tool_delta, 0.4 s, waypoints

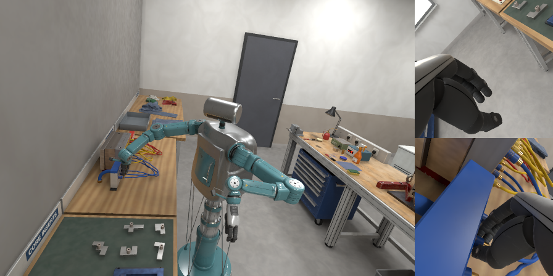R -461 909 1468, -13 99 -3, 1 3 100, 9, tips 11 35 123, 21 59 126, 5 59 126. L 195 752 818, 0 100 1, -17 -1 99, 29, tips 15 -25 125, 21 -68 125, 4 -69 125. Base. Camera 989, 5 36 93, 99 -14 0

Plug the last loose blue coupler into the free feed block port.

R505498500500501500491t505509497i499495497m499500498 L502499501500500499499t500501500i500500500m500500500 B500500500
